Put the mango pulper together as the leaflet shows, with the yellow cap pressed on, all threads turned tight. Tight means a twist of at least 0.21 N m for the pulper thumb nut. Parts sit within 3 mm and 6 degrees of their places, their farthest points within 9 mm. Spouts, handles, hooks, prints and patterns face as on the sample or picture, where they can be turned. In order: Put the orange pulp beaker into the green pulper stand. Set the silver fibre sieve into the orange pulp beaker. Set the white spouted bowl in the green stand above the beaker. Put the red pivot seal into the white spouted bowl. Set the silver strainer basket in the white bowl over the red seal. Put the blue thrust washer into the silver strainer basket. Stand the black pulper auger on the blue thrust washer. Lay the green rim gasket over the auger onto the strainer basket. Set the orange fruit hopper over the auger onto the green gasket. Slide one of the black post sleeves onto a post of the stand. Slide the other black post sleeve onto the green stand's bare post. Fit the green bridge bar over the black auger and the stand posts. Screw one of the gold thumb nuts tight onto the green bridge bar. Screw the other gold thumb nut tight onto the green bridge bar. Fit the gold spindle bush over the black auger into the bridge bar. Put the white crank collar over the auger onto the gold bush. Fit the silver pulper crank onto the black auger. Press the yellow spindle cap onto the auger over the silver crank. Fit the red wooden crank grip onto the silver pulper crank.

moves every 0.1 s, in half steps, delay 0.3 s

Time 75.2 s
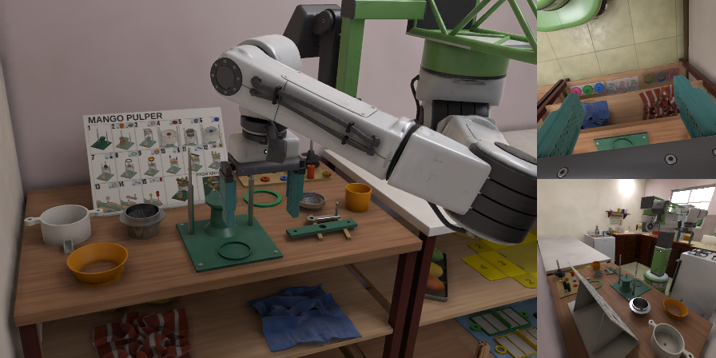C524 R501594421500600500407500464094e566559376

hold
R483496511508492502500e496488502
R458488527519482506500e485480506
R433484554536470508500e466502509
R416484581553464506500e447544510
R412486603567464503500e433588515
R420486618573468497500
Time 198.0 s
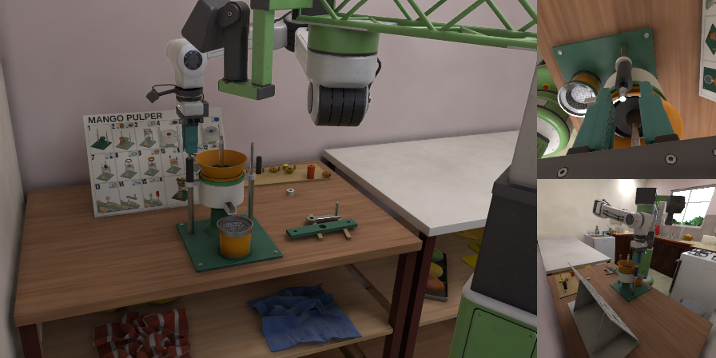C524 R455613553500600500464499593028e524545595

R544532599
R540534601
R538532600500500500500
R538532600
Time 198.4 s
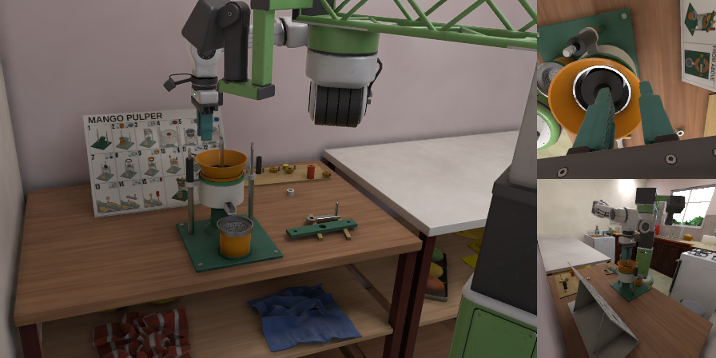C524 R463613570500600500464500593028e539544596

R538532600
R538530600
R538530600
R536530601
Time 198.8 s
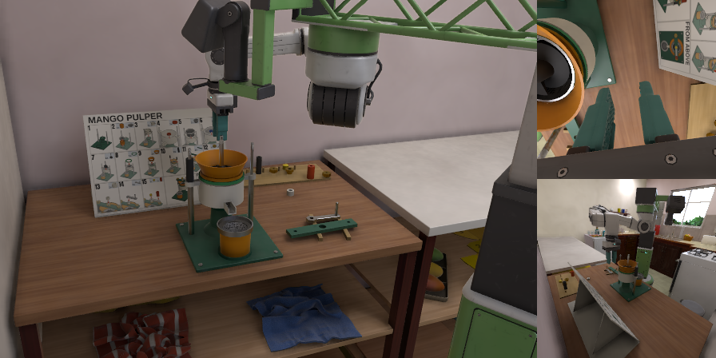C524 R472621593500600500464500593028e554552597

R538532600500500500503
R538532600
R538532600
R538530600
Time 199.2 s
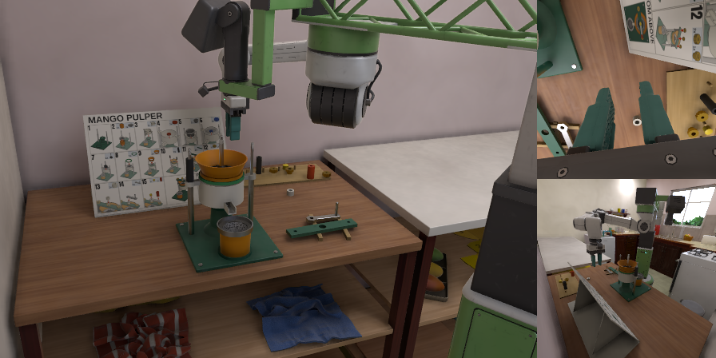C524 R480627615500600499464501593028e560557596

R538530600
R536530601
R536532601
R535534599
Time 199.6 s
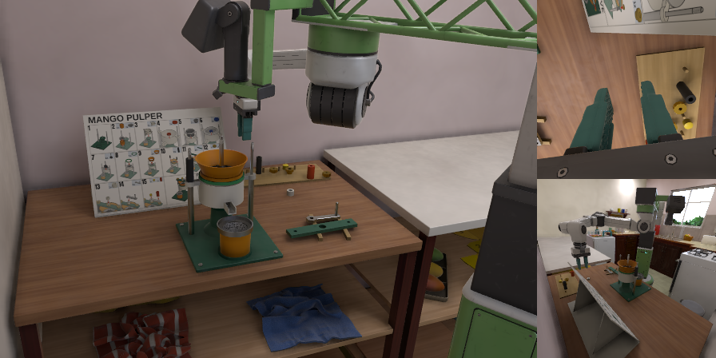C524 R487633633500600499464501593031e560562597

R534540593
R526554574
R518568551
R508564528
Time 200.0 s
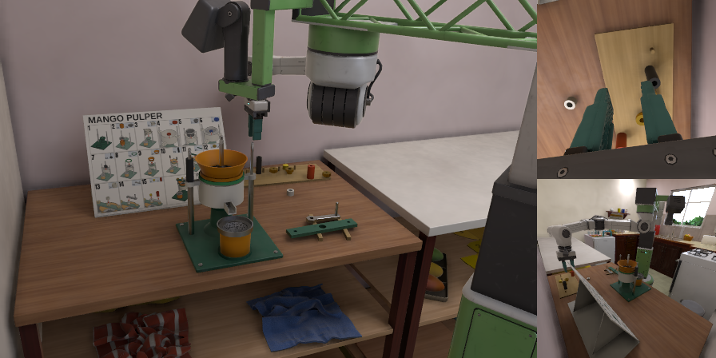C524 R495640654500600499464501593031e555568598

R501550511
R499528503
hold
hold
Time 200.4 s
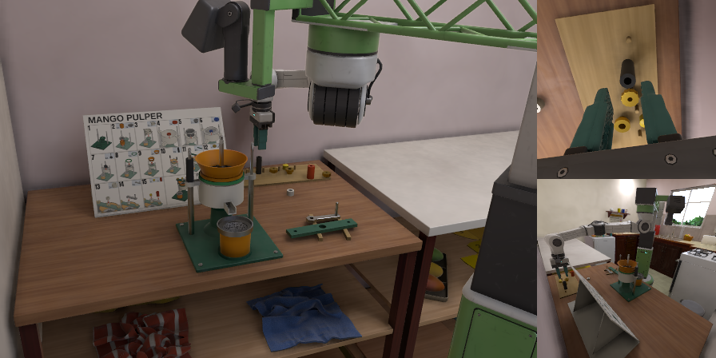C524 R498653664500600499464501593031e546577598

hold
hold
R500514500
R499530498
R499538498
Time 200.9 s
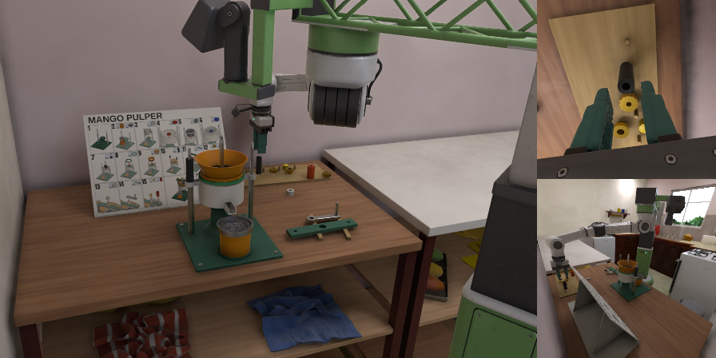C524 R498655664500600500464500593031e545579598

R500532500
R500522500
R499516498
hold
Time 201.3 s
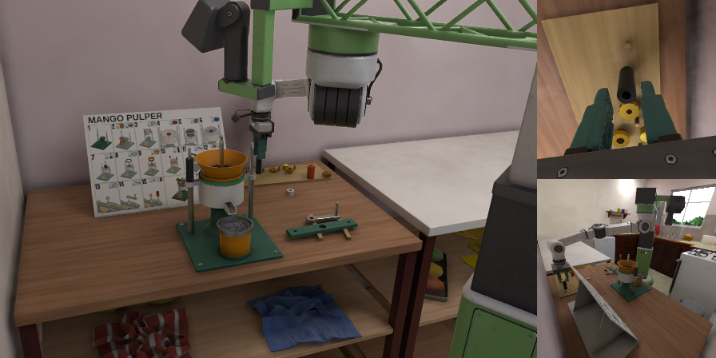C524 R498661664500600500464500593031e544582598

R500502500
hold
R500498500500500500469
hold
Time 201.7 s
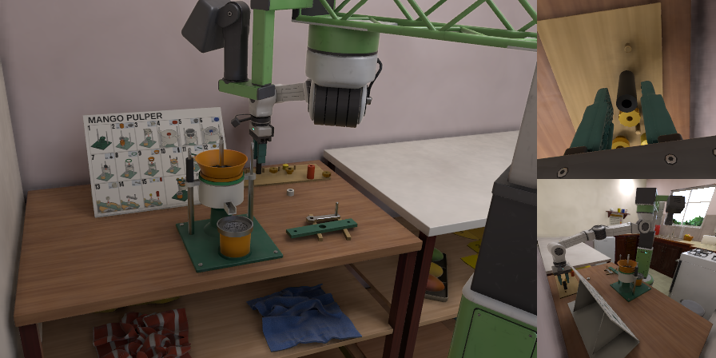C524 R498664664500600500464500593031e543584597

hold
hold
hold
hold
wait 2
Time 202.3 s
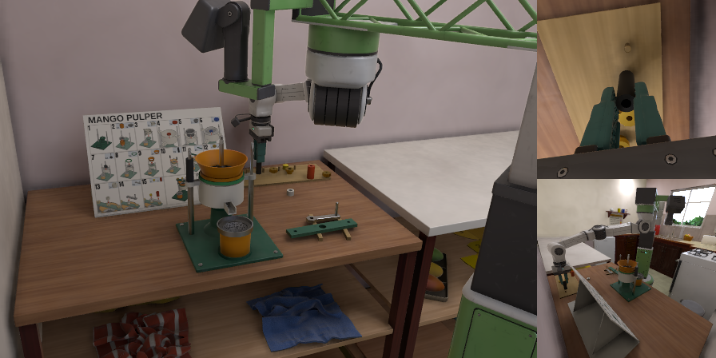C524 R498664664500600500464500593019e543584597

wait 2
R500476500
R501450497
R501422488
R498410471500500500500
R499412446
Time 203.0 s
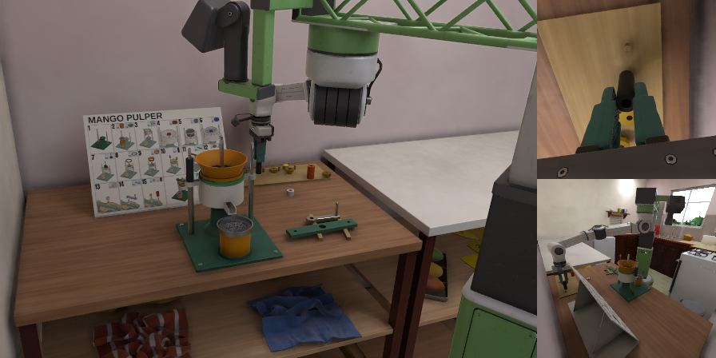C524 R498663664500600500464500593019e543583598

R498426424
R497440409
R495446401
R494448399
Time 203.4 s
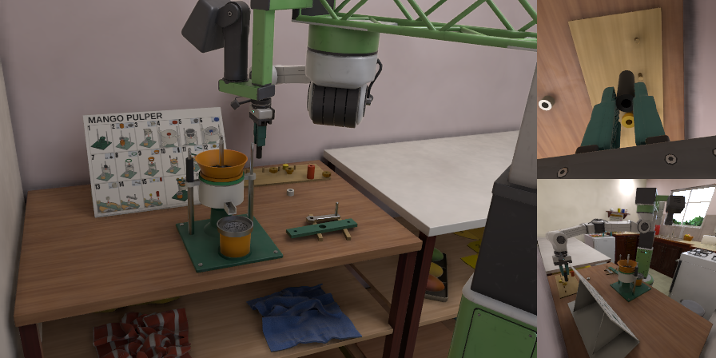C524 R498646658500600500464500593019e553572598

R495448398
R496450400
R495448401
R495448401
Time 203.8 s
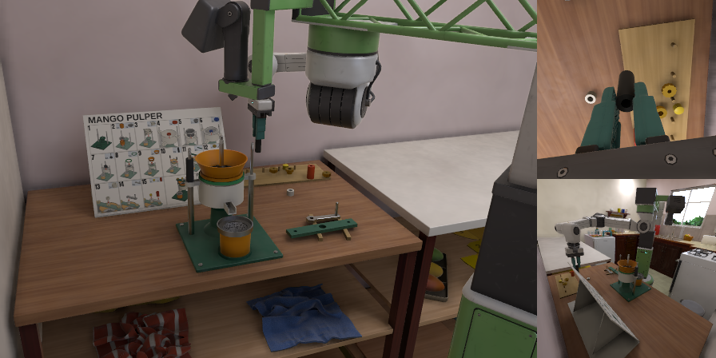C524 R497634638500600501464499593019e567562595

R494448399
R495448401e516470487
R495446401
R495446401
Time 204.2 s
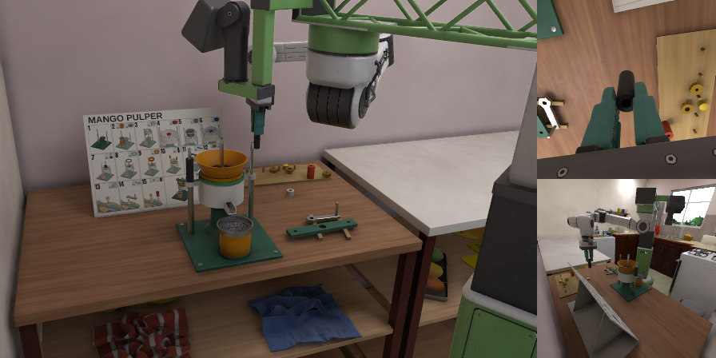C524 R496623617500600500464500593019e574553591

R495446401
R493446402
R494444404
R495446405
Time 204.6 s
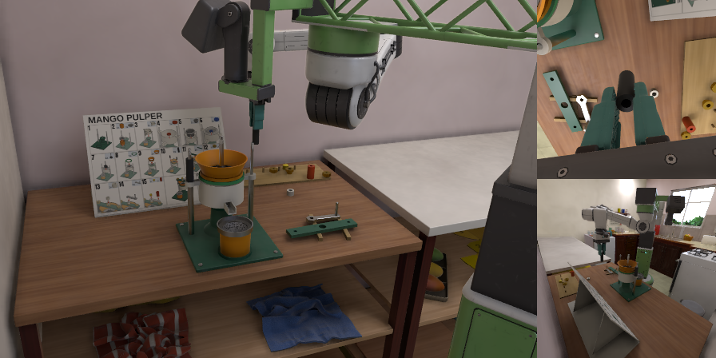C524 R495612597500600500464500593019e577546588

R494454412
R495480435
R497506461
R499512480
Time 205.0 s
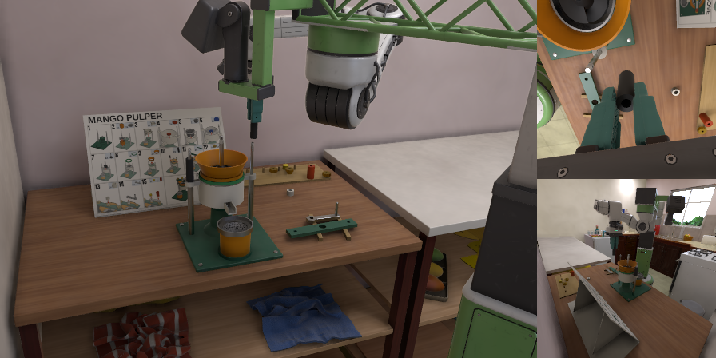C524 R494601577500600500464500593019e576537586

R499506494498500501500
hold
hold
hold
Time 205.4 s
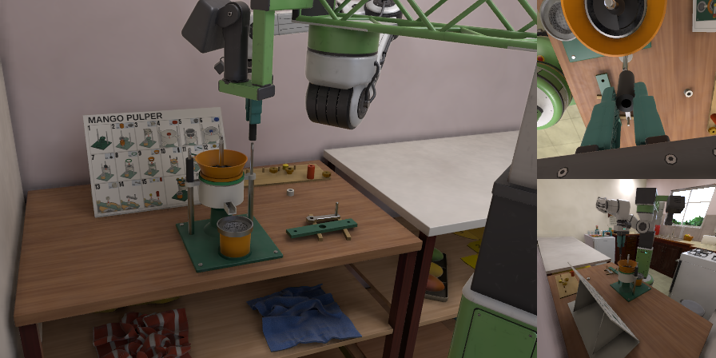C524 R494600567500600500464500593019e574534586

R500502500
R497508499
R499512498
R500510500
R500506500
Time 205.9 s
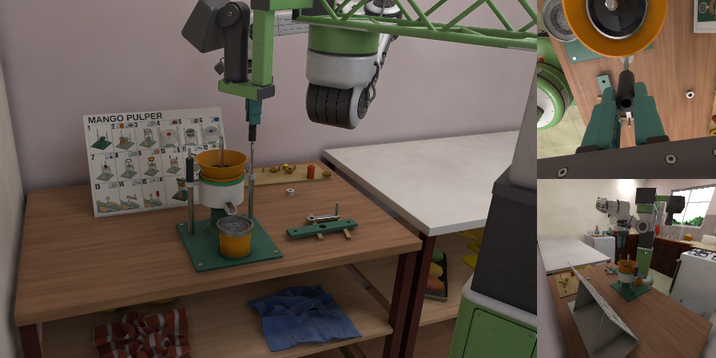C524 R494600567500600499464500593019e574535586

hold
R500500500
hold
hold
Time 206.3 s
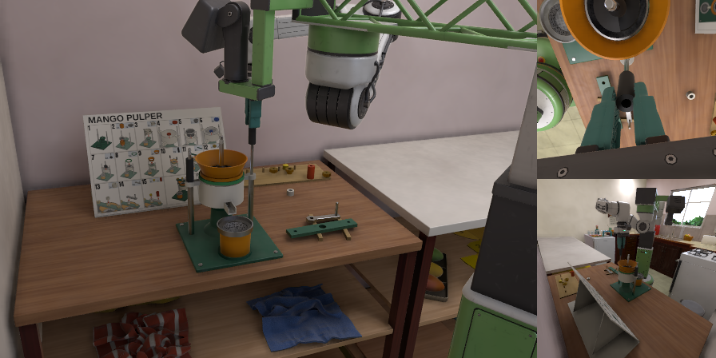C524 R494602567500600499464501593019e574536587

R500522500
R500544500
R500562500
R500566500
R499566498
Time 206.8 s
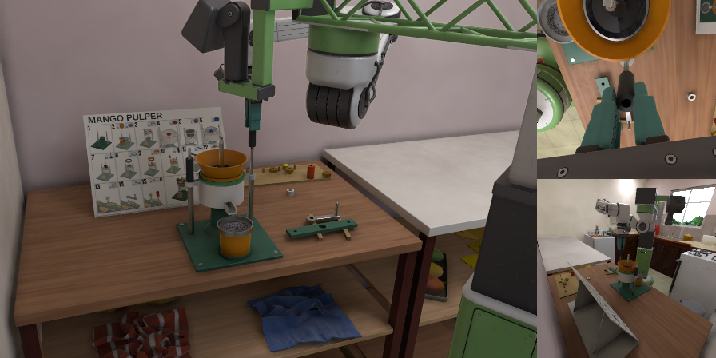C524 R494606567500600499464501593019e573537587

R499560498
R500544500
R498528501500500500510
R498512501
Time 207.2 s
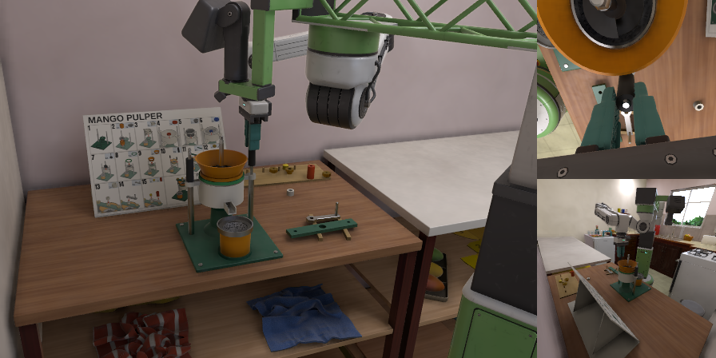C524 R494619567500600499464500593019e572544590

hold
R498500501
hold
hold
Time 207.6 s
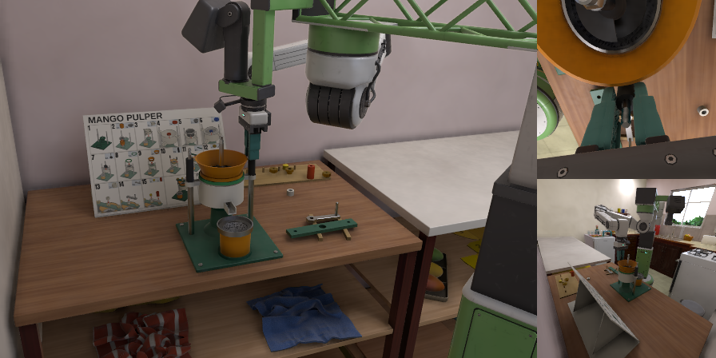C524 R493624567500600499464501593027e570548592

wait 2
R502478499
R507458501500500500503
R532464508
R559488514500500500507
R579520517
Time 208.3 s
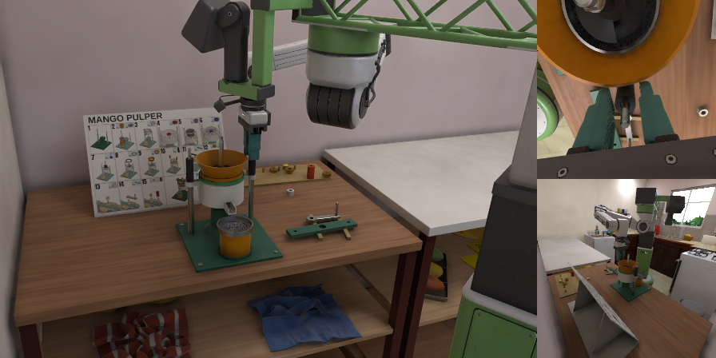C524 R493623567500600499464501593029e571547591

R586544513500498500503
R589558505
R588560494500498500504
R585562484
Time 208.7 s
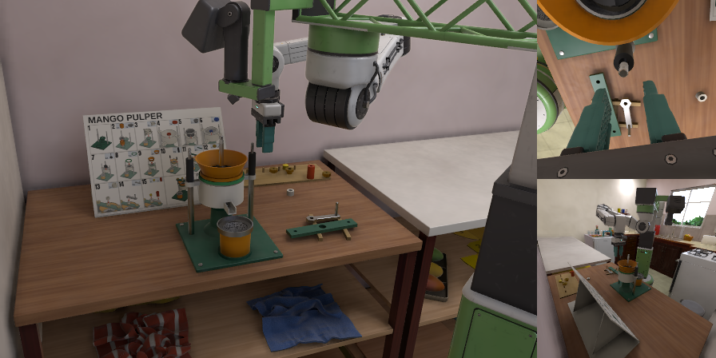C524 R504620569500600499464501593036e584546585

R583562481502500499504
R582562479
R579564478
R569570481
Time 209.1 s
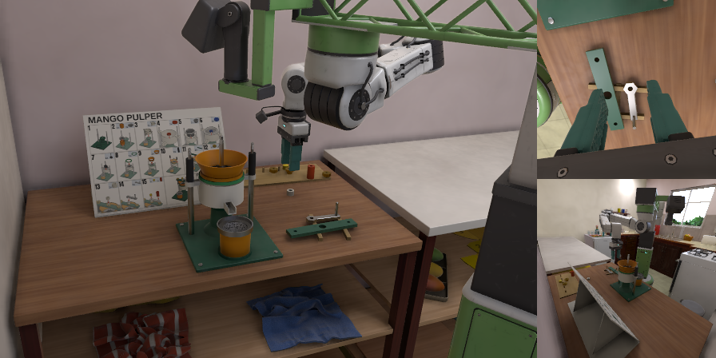C524 R522633569499600499463501593043e602553573

R557576483500498500503
R540578490
R528576492
R514566497
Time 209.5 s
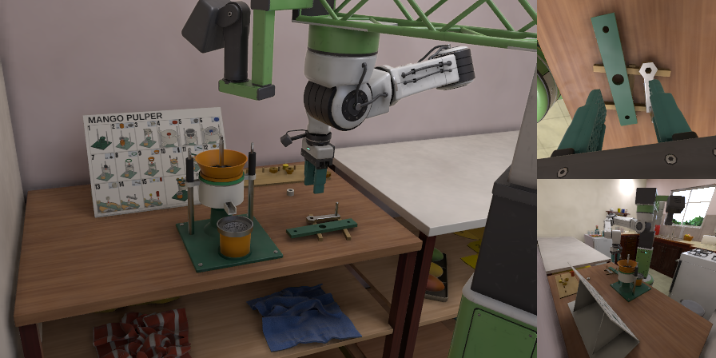C524 R538647564500600500463500593047e616559558

R504550498
R500526500
hold
hold
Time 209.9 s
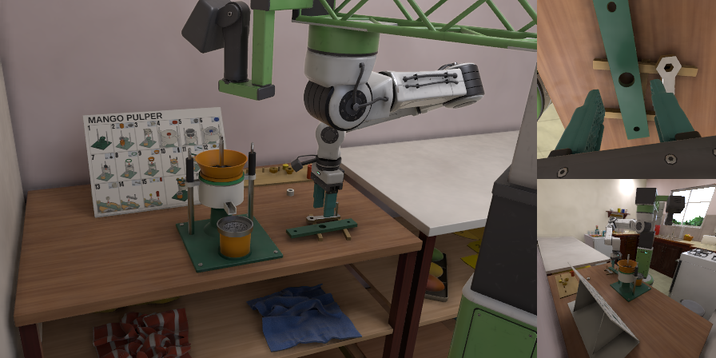C524 R545663562499600500462500593050e619569553

hold
R501516502
R503530501
R503536501
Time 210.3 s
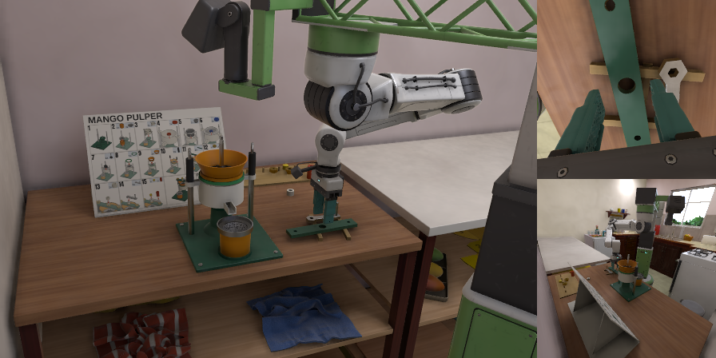C524 R545666562500600500462500593050e619571553

R500530500
R500524500
R499516498
hold
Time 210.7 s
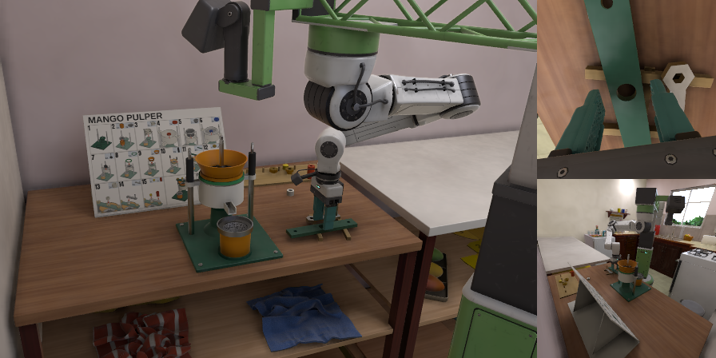C524 R545672563500600500462500593050e618575553

hold
hold
R500500500500500500460
R500500500500500500460
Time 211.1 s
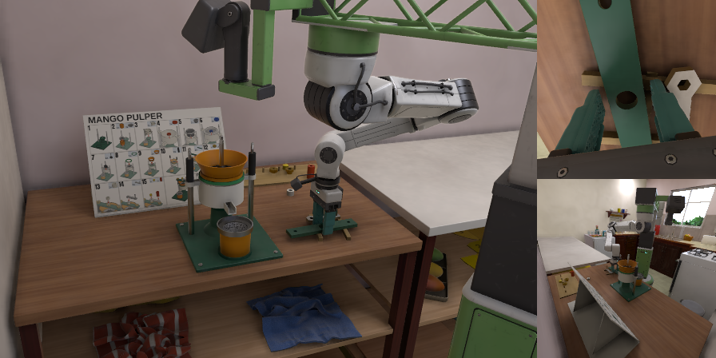C524 R545675563500600500462500593050e618577554

R500500500500500500460
hold
R500500500500500500460
R500498500500500500464
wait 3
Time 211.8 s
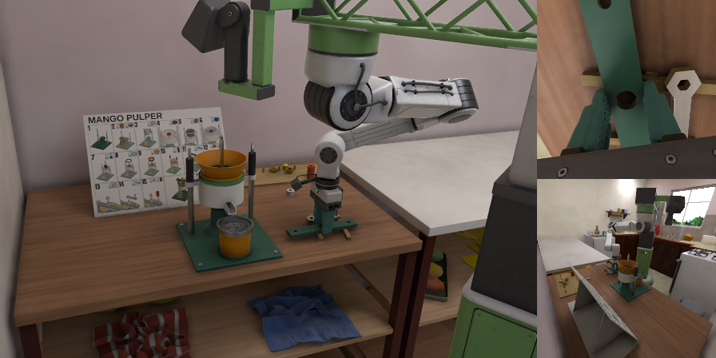C524 R545675563500600500462500593036e618577554

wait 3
R500476500e504486495
R500448500e504466495
R497420499e505442497
R490404498e501432502
R483392498e494426506
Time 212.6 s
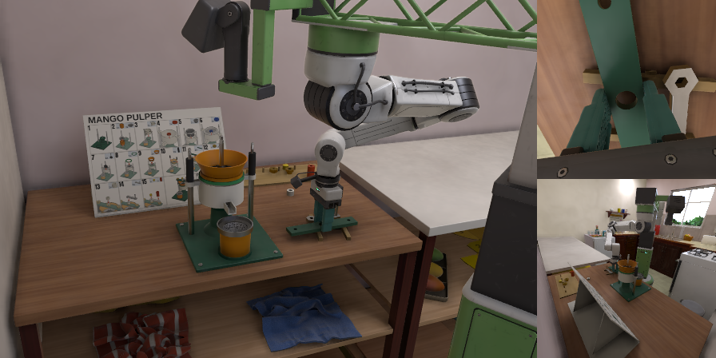C524 R545672563500600500462500593036e618576553

R473392496e486432512
R462398493e476434524
R452402491e464440535
R441406491
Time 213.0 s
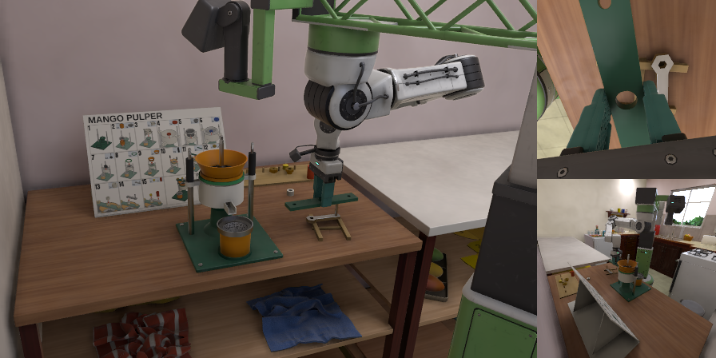C524 R543651562500600500462500593036e619563553

R434412490
R425418488500502500500
R421422488
R416426488
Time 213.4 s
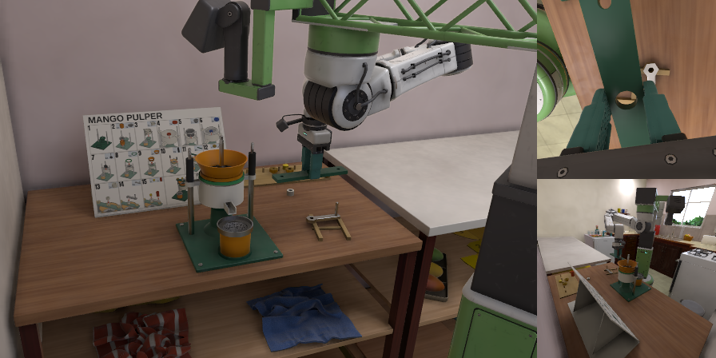C524 R530629560500600500462500593036e609547564

R415430489e411474563
R410436493e405492564
R405444496
R401452501e389494555
